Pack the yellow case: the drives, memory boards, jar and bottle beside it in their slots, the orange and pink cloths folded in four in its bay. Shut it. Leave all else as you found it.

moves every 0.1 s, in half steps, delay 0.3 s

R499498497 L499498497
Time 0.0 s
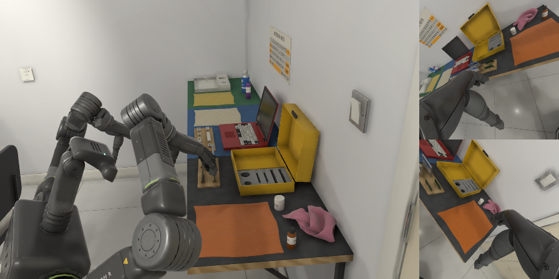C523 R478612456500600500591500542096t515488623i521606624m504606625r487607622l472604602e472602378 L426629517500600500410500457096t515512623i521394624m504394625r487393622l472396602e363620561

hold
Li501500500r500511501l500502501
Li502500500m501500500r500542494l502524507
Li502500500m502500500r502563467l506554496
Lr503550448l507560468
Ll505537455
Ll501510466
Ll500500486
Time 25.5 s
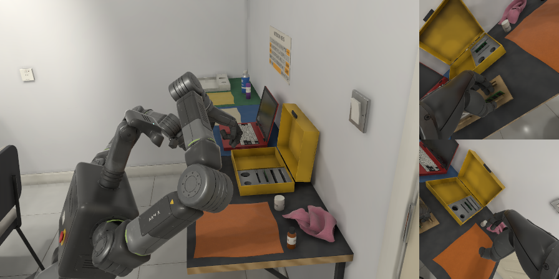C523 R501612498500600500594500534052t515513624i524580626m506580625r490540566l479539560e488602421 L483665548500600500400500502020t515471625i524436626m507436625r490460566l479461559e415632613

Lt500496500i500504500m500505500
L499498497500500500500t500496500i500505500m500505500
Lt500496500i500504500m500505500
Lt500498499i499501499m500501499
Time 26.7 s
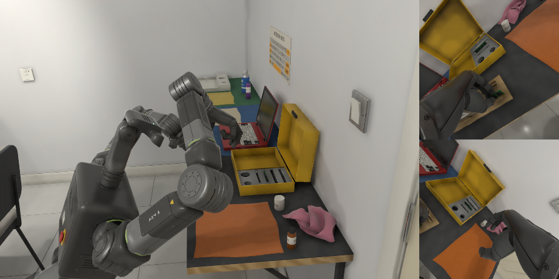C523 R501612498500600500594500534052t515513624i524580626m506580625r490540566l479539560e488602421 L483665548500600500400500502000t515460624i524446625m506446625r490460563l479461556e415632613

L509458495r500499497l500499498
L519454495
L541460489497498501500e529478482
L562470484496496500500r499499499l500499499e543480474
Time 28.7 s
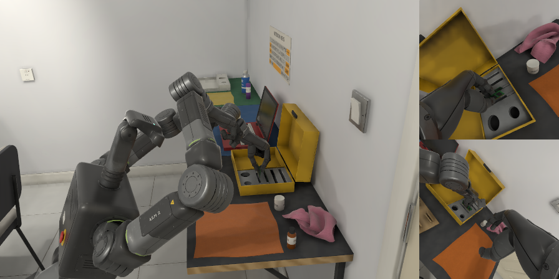C523 R502612498500600500594500534052t515513624i524580626m506580625r490540566l479539560e488602421 L535655537500599490400499495000t515460624i523446625m506446625r490458556l478458551e450628587

hold
hold
L496502500500500496500e495502507
L494506500500500489500e490502513
L494510500499500487500
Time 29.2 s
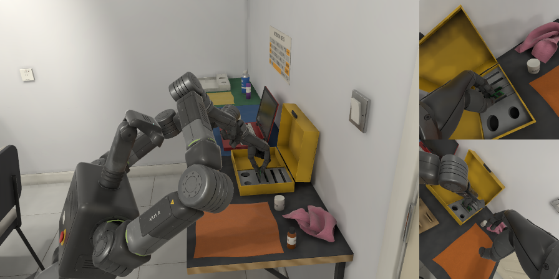C523 R502612498500600500594500534052t515513624i524580626m506580625r490540566l479539560e488602421 L535656537500599490400500495000t515460624i523446625m506446625r490458556l478458551e449628588

L496510500499500491500
L498512499
L497508501
L498508506
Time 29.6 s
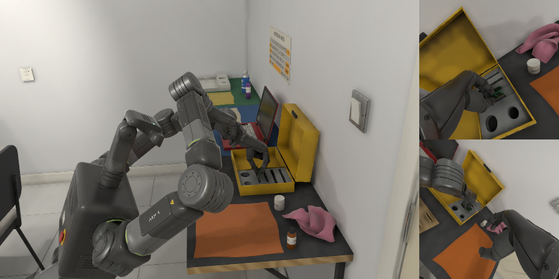C523 R501612498500600500594500534052t515513624i524580626m506580625r490540566l479539560e488602421 L534658537507599489400506495000t515460624i523446625m506446625r490458556l478458551e448628590

L498506506504500500500
L498508499509500499500
L499510493513500501500
L499510493515500500500
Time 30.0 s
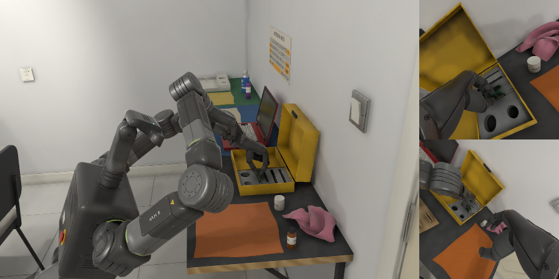C523 R502612498500600500594500534052t515513624i524580626m506580625r490540566l479539560e488602421 L534660537507599489400507495000t515460624i523446625m506446625r490458556l478458551e447630592

L499504493513500501500t500494498i500503499m500503499
L498496495t501500500i500501500m500501500
Lt500501500i500499500m500499500
Lt500501500i499498500m500498500
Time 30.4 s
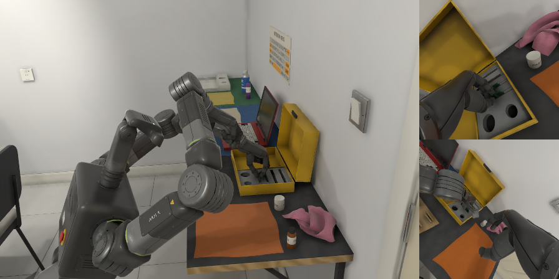C523 R502612498500600500594500534052t515513624i524580626m506580625r490540566l479539560e488602421 L534662537507600498400507495000t515460624i523446625m506446625r490458556l478458551e448629590

Lt500502500i500497500m500497500
L498496499t500502500i500497500m500497500
Lt500504500i500496500m500495500r500500503l500501503
Li500496500r500501504
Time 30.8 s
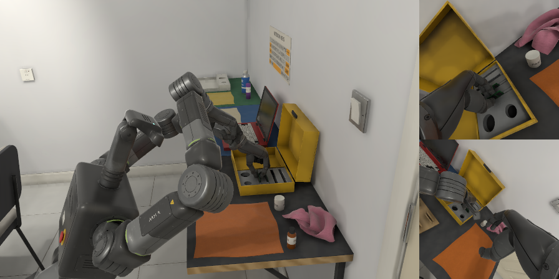C523 R502612498500600500594500534052t515513624i524580626m506580625r490540566l479539560e488602421 L534662536507600500400507495003t515463624i523444625m506444625r490458556l478458551e449628589

Lt500503500r500503504l501502506
Lr500501505l500501503
Lr500500504l500500503
Lr500499503l500500502
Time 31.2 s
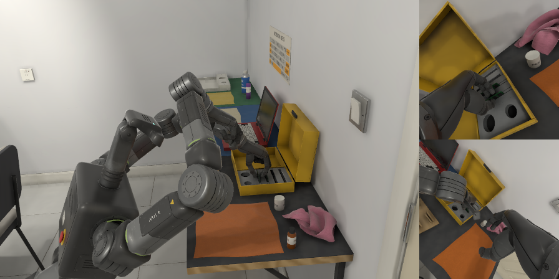C523 R502612498500600500594500534052t515513624i524580626m506580625r490540566l479539560e488602421 L534662536507600499400507495012t515466624i523440625m506439625r490459559l478459554e449628589

L497494501r500500502
L497488501r500500502
L497478501l500500501
L496470499t500502500i500498500m500498500r500500501
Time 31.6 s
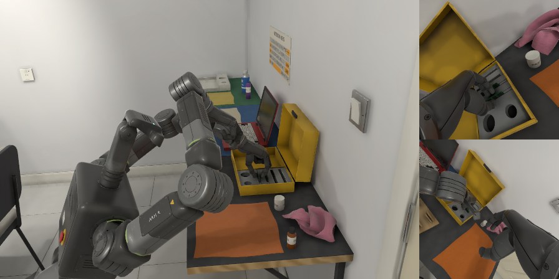C523 R502612498500600500594500534052t515513624i524580626m506580625r490540566l479539560e488602421 L534662536507600499400507495013t515467624i523439625m506439625r490459564l478460558e449628589

L491458505500502500500t500505500i500495500m500495500
L483446515m500495500l501501501e488478502
L468442532501502503500e469476518
L453446546501502503500
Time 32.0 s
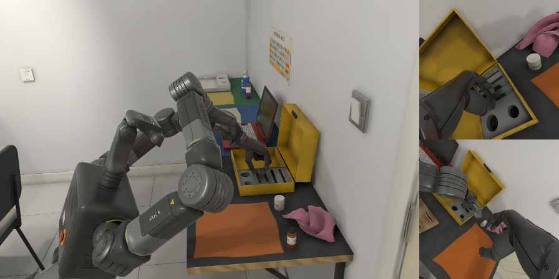C523 R502612498500600500594500534052t515513624i524580626m506580625r490540566l479539560e488602421 L534658536507600499400507496016t514468624i523438625m506438625r490459566l478460559e449627588

L438468563500504504500
L428474577501504503500
L419488584501504503500
L420494582500504504500e426516561
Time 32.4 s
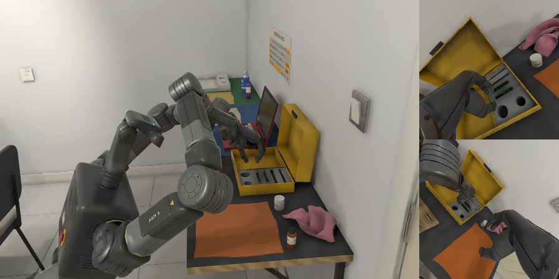C523 R502612498500600500594500534052t515513624i524580626m506580625r490540566l479539560e489603421 L528648543505600500400505497023t514472624i523434625m506434625r490460566l479461560e444623591

L422498581e424516554
L420498582500504504500
L423502579500504504500
L433500570500504504500
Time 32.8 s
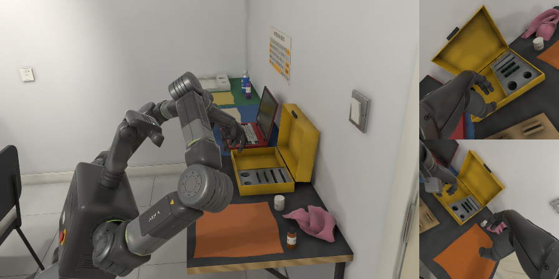C523 R501612498500600500594500534052t515513624i524580626m506580625r490540566l479539560e488602421 L512646559503600500400503500023t514472624i523434625m506434625r490460566l479461560e430625604

L450502549
L466506531
L483504515501500503500
L491500505
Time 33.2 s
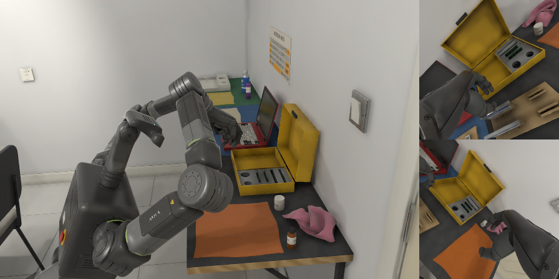C523 R501612498500600500594500534052t515513624i524580626m506580625r490540566l479539560e488602422 L498646574501600500400501502023t514472624i523434625m506434625r490460566l479461560e414630613

hold
hold
hold
hold
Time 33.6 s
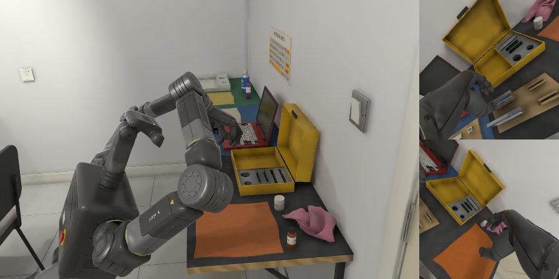C523 R502612498500600500594500534052t515513624i524580626m506580625r490540566l479539560e488602422 L494647577500600500400500502023t514472624i523434625m506434625r490460566l479461560e409633615

L501498498
L501498496
L501498496
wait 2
L498504499
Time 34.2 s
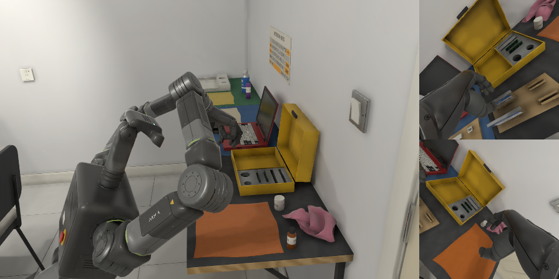C523 R501612498500600500594500534052t515513624i524580626m506580625r490540566l479539560e488602422 L495647577500600500400500502023t514472624i523434625m506434625r490460566l479461560e410632615

L496514499
L496526499e494508504
L496532499e491510505
L496528499
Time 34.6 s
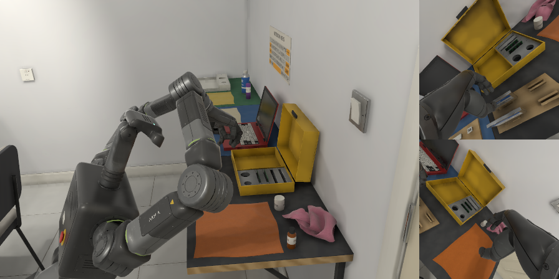C523 R501612498500600500594500534052t515513624i524580626m506580625r490540566l479539560e488602422 L495648577500600500400500502023t514472624i523434625m506434625r490460566l479461560e410633615

L496522499500498500500
L499510497
L499502497
hold
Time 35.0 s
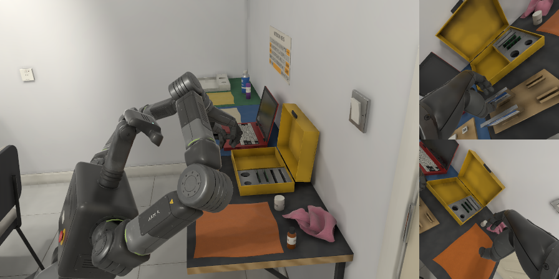C523 R501612498500600500594500534052t515513624i524580626m506580625r490540566l479539560e488602421 L494654577500600500400500502023t514472624i523434625m506434625r490460566l479461560e408635616

Lt501497500i500502500m500503500
Lt501495500i500504500m500505500
Lm500505500
Lt500496500i500504500m500505500
Lt500497500i500504500m500505500
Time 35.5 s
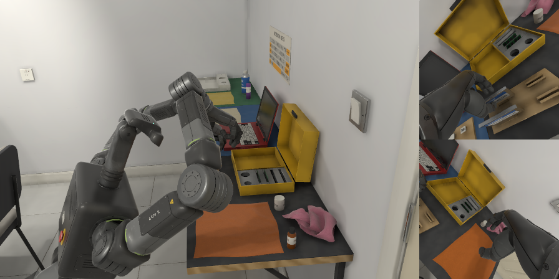C523 R501612498500600500594500534052t515513624i524580626m506580625r490540566l479539560e488602421 L494655577500600500400500502022t515472624i523435625m506434625r490460566l479461560e407635616

Lt500497500i500504500m500505500
Lt500496500i500505500m500505500
Lt500496500i500505500m500505500
Lt499500500i500505500m500503500
